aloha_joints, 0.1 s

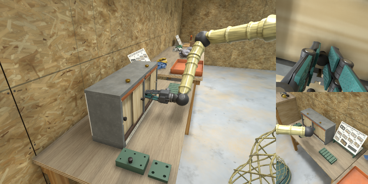R joints 77 48 52 105 -32 85 42, 797 -318 170, 98 -20 0, 1 0 -100, 18. Torso joints 798. Base. Camera 703 652 632, 15 -90 -42, -99 -16 -1
[1.350, 0.834, 0.903, 1.837, -0.556, 1.478, 0.737, 0.16, 0.798, 0.000, 0.000, 0.000]

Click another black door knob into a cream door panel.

[1.349, 0.834, 0.903, 1.840, -0.554, 1.485, 0.734, 0.00, 0.798, 0.000, 0.000, 0.000]
